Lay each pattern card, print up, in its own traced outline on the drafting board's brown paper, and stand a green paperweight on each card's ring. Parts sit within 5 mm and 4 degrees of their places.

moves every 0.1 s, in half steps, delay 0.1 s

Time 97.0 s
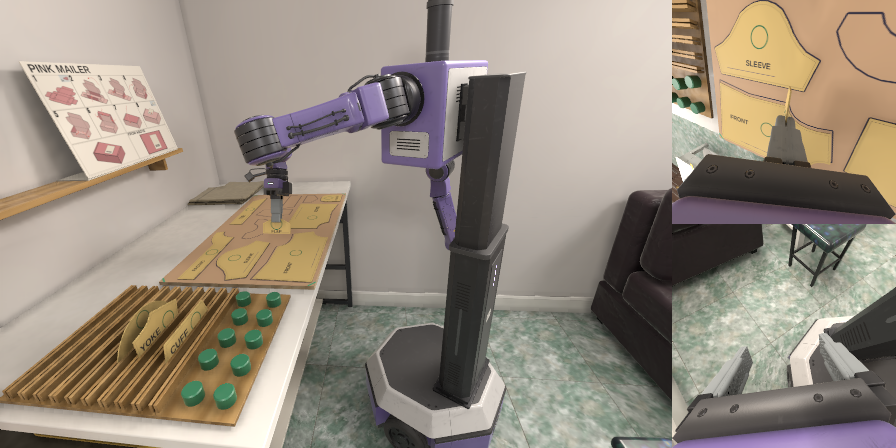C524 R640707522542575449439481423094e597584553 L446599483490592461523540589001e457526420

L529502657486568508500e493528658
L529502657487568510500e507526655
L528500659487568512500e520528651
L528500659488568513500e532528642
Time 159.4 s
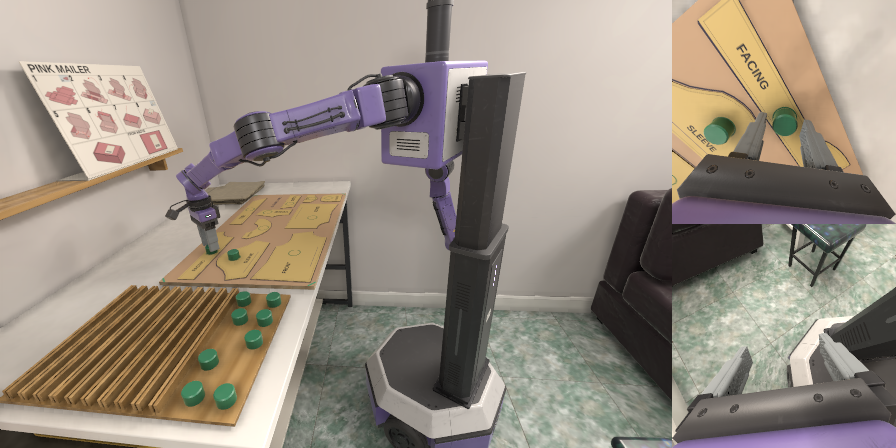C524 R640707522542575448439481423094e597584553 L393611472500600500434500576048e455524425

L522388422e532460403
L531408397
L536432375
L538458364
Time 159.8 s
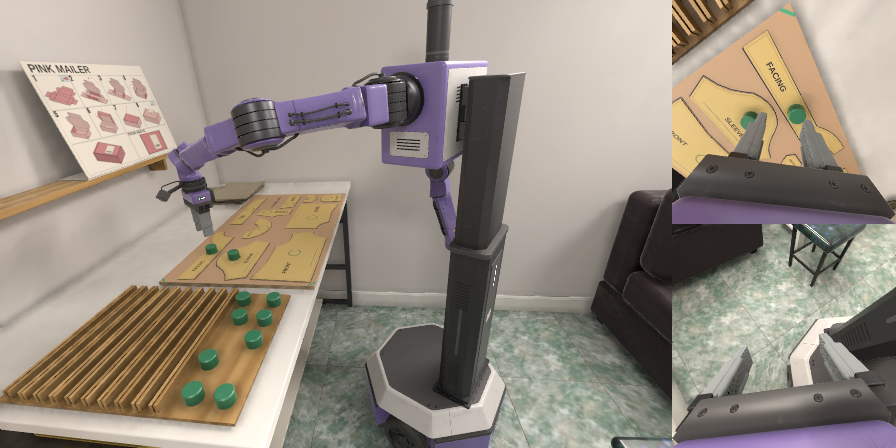C524 R640707522542575448439481423094e597584553 L396595462500600500434500575048e459517412

L541478356
L542490353
L543498351
L543500351
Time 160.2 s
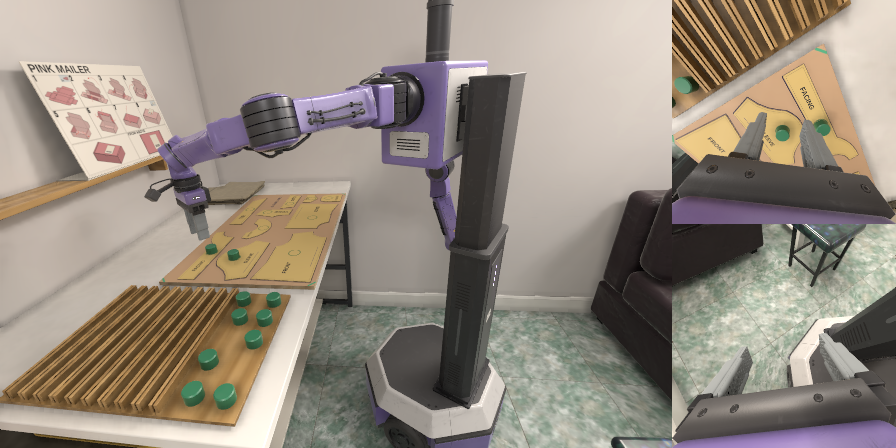C524 R640707522542575449439481423094e597584553 L401590442499600500434499576048e469515396

L543500351
L542500353
L542500353
L542500353e575496450
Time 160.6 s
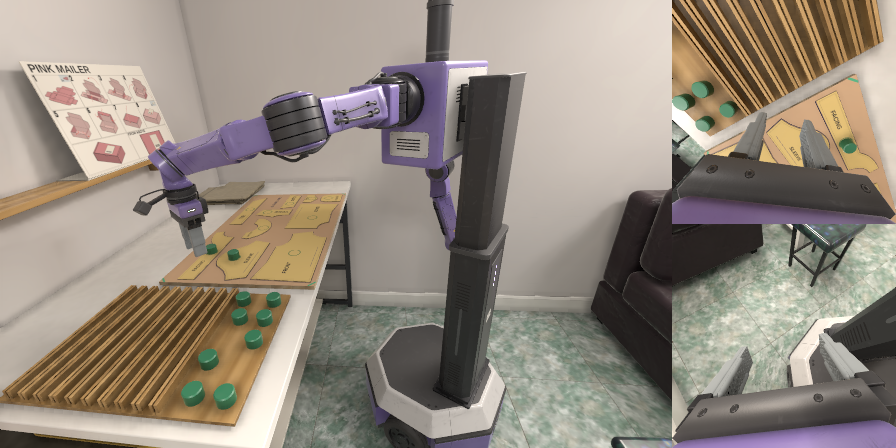C524 R640707522542575449439481423094e597584553 L407589419500600500435500576048e481515384

L544500353e573494457
L543500351
L541498352
L541500352
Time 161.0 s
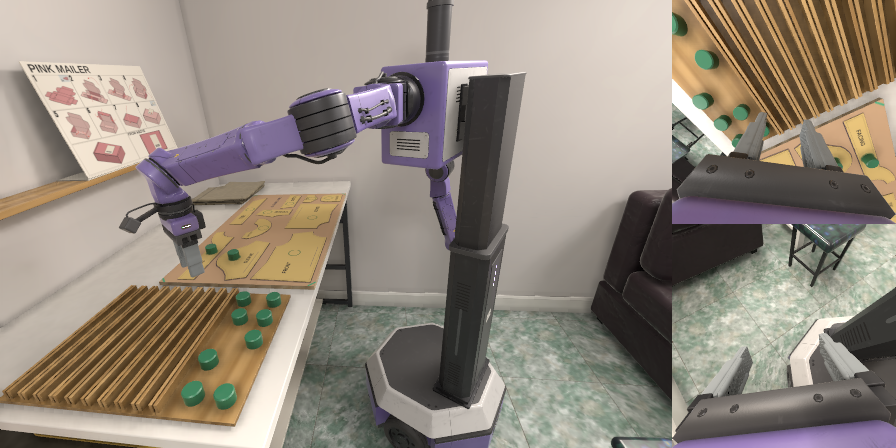C524 R640707522542575449439481423094e597584553 L414590397500600500435500576048e493515377

L542500353
L542502353
L541504356
L540512361
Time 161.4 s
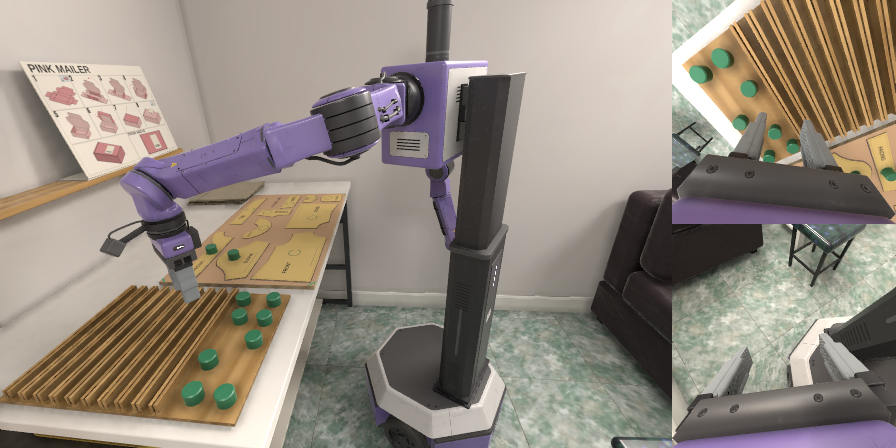C524 R640707522542575449439481423094e597584553 L420590374500600500435500576048e501515373

L538524366
L535544380
L529562395
L521578420
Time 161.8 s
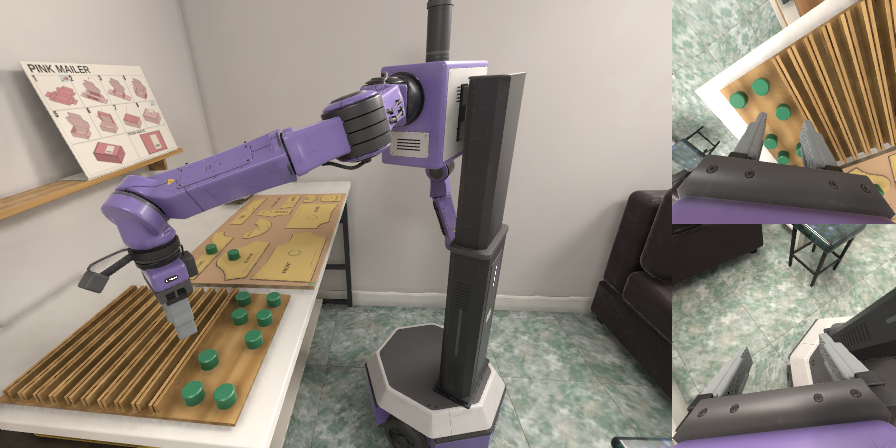C524 R641707522542575449439481423094e597584553 L426592354500600501435500576048e504517372

L514586445
L508578467
L504560483
L501536493
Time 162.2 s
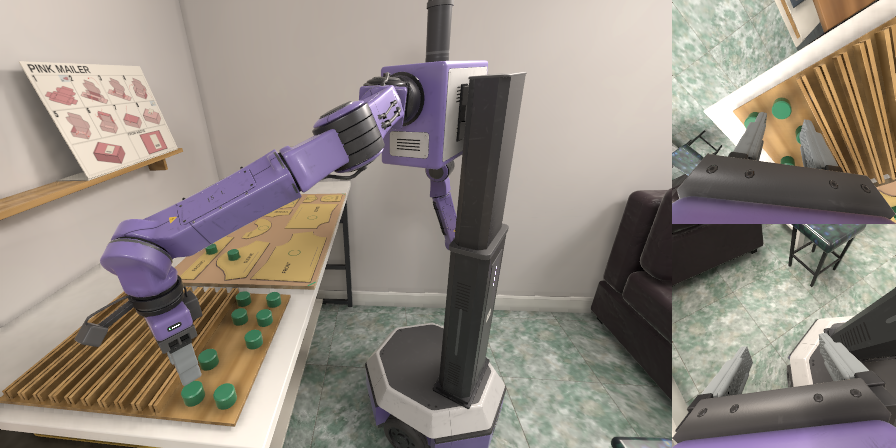C524 R640707522542575449439481423094e597584553 L429605343501600501434500576048e501521374

hold
hold
hold
hold
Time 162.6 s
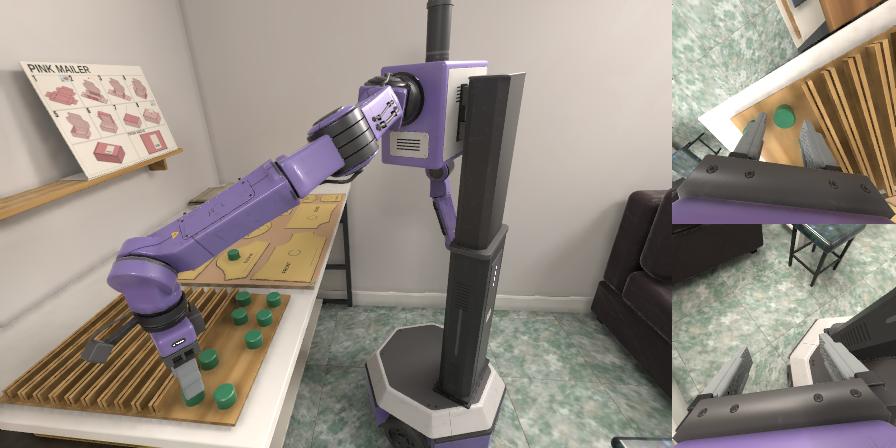C524 R640707522542575449439481423094e597584553 L429609342500600500434500576048e499522375

L499520503
L499538503
L498550501e481524512
L499548498
L497532499
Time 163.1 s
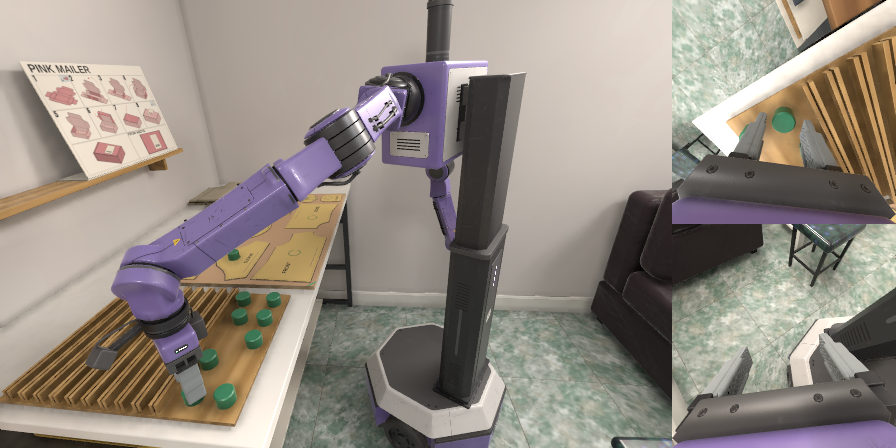C524 R641707522542575448439481423094e597584553 L429614343500600500434500575048e497523376

L500518500
hold
L500502500500500500460
L500500500500500500460
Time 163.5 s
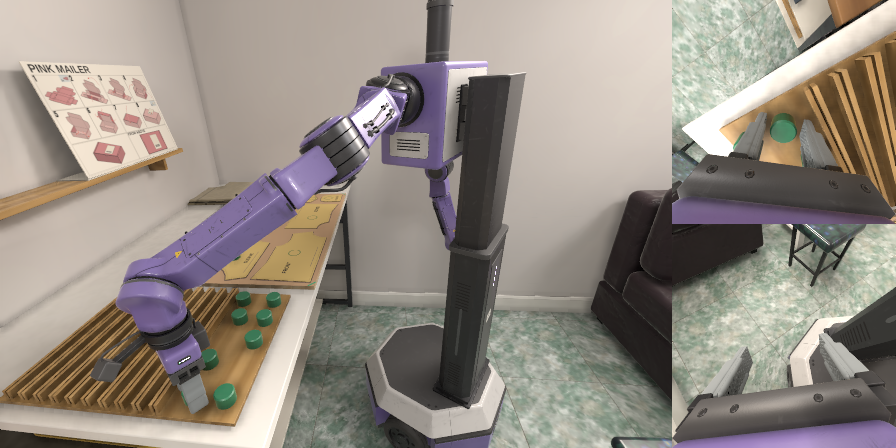C524 R640707522542575449439481423094e596584553 L428618342500600500434500576048e496526377

L500500500500500500464
hold
L500496500
L501482502
L502462504
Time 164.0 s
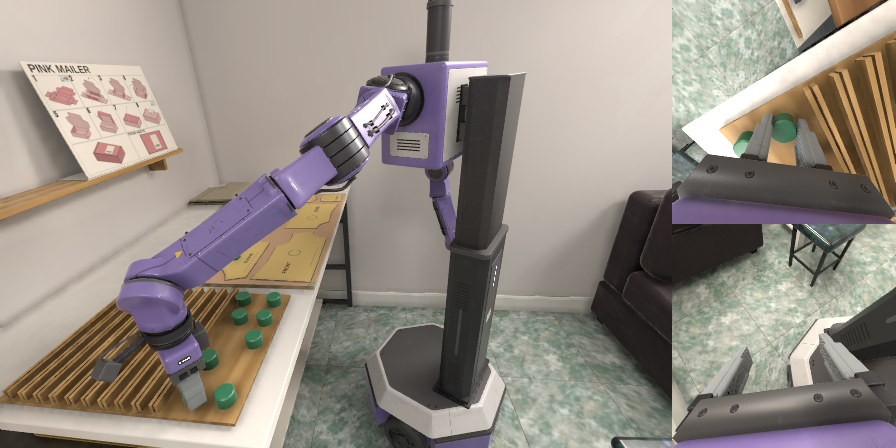C524 R640707522542575449439481423094e596584553 L428618342500600500434500576033e495526377

L506442519
L511430539
L519434572
L526448602
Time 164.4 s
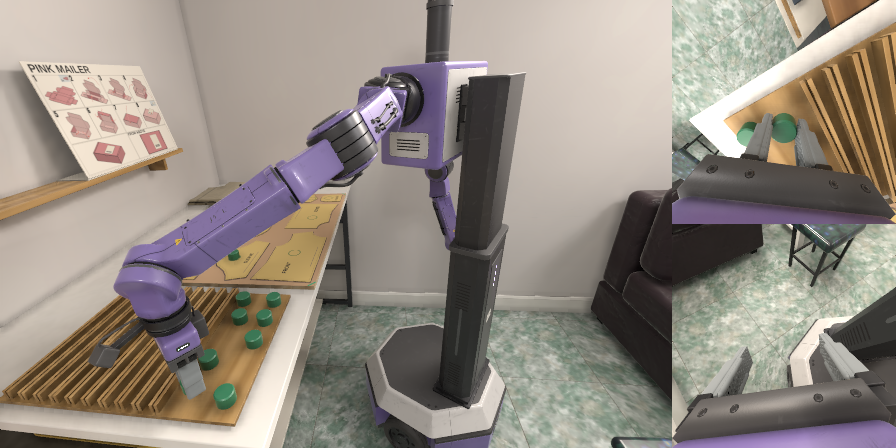C524 R640707522542575449439481423094e596584553 L429611344500600500434500575033e500522374

L532468627
L536484643e555474486
L539492648
L539498650
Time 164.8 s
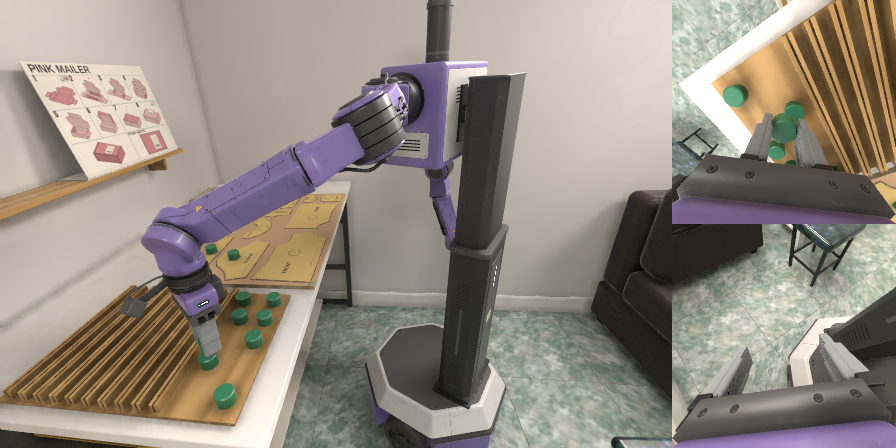C524 R640707522542575449439481423094e596584553 L433605361500600499435500576033e510517371

L540500652
L540500652
L539500655
L540500652e488492503
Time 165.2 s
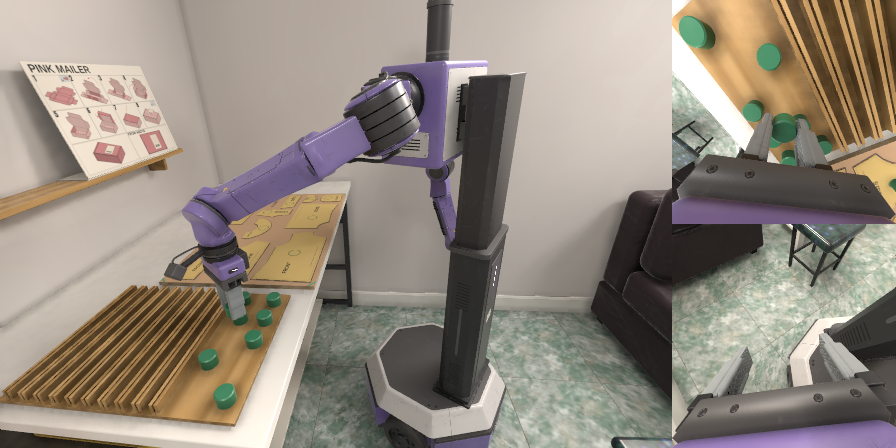C524 R640707522542575448439481423094e597584553 L439605383500600499434500576033e514513370

L540500652
L540500652
L539500650
L539500650
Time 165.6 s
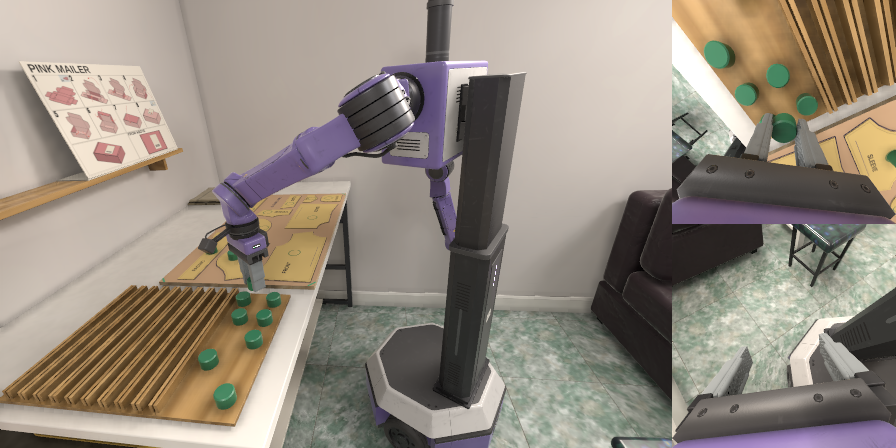C524 R641707522542575449439481423094e597584553 L445605406500600500434500575033e511512371

L539498650
L539498650
L539498648
L538500646
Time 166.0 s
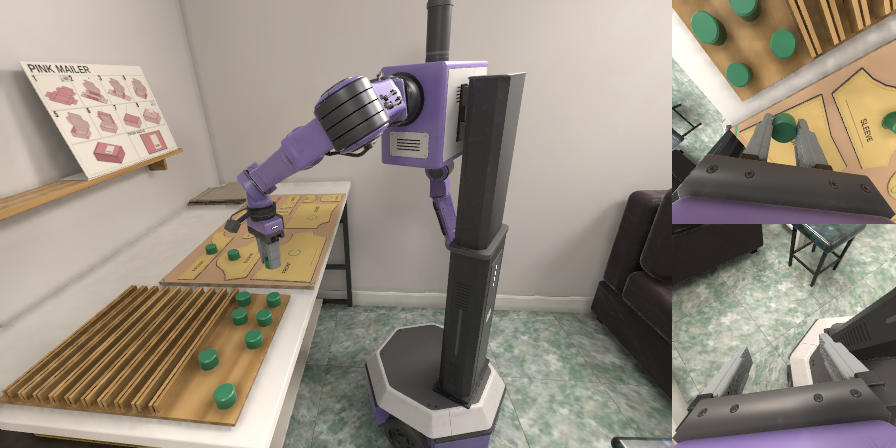C524 R640707522542575449439481423094e597584553 L450605428500600500434500575033e501512373

L538506640
L536516630
L530532611
L523546588
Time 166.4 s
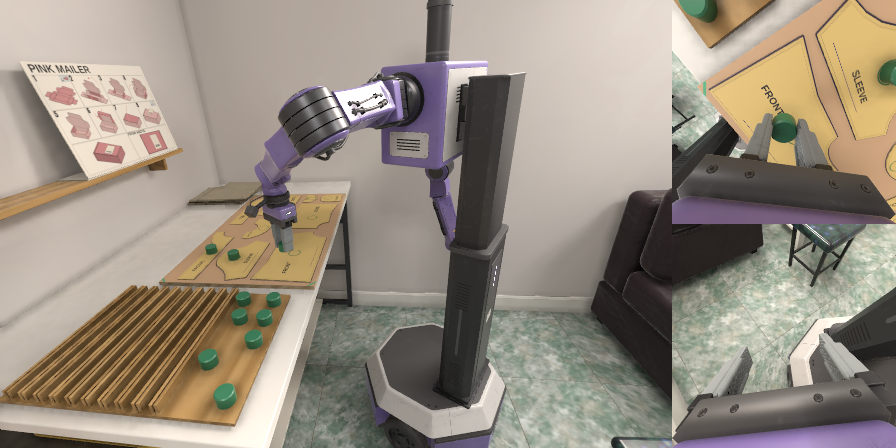C524 R640707522542575449439481423094e597584553 L456606450500600500434500575033e486515381

L516550556
L508546531
L505532511
hold
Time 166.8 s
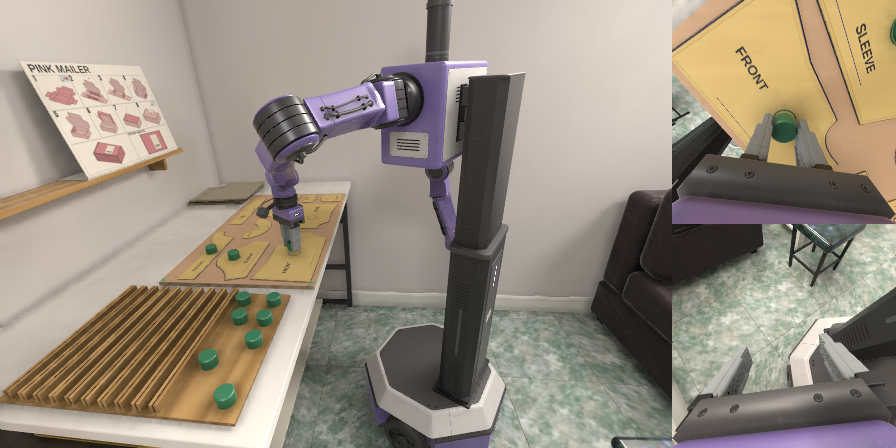C524 R640707522542575448439481423094e597584553 L459613461500600500434500575033e475518389

hold
hold
hold
L500504500
L501508502500500500515
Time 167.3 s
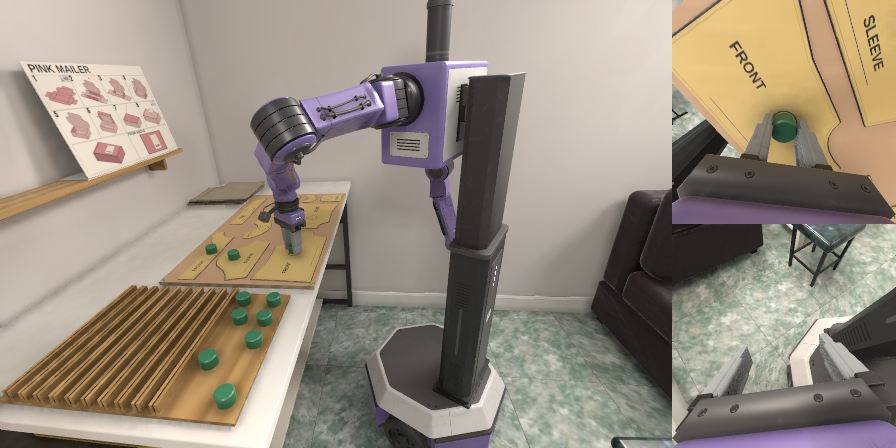C524 R640707522542575449439481423094e597584553 L459615462500600500434500576033e474518390

hold
hold
L500502500
L500498500
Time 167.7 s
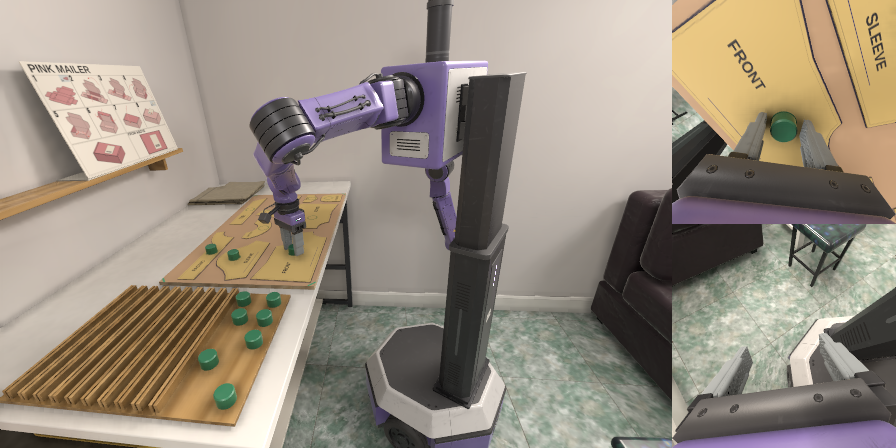C524 R640707522542575448439481423094e597584553 L459616462500600500434500575048e474518391

L499478498
L498454496
L497418486500502500500
L492394469500504500500
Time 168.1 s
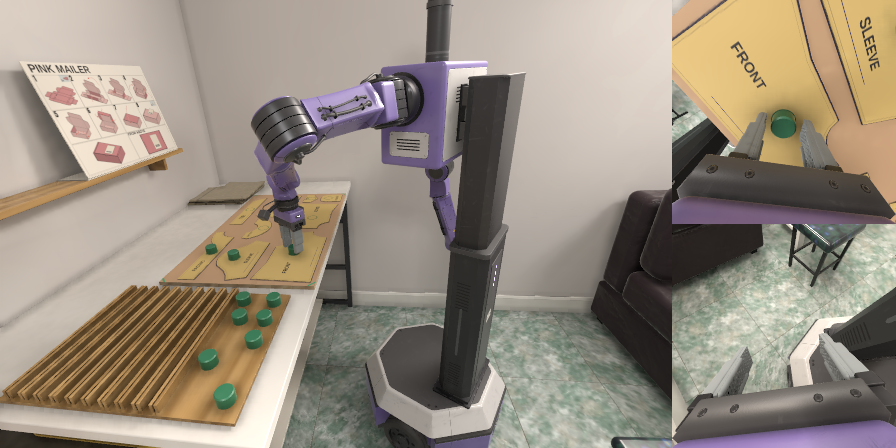C524 R640707522542575448439481423094e597584553 L459613462500600500434500575048e475518390

L484384444500508500500
L477390417500512500500
L468412390498516501500
L464436370500520500500
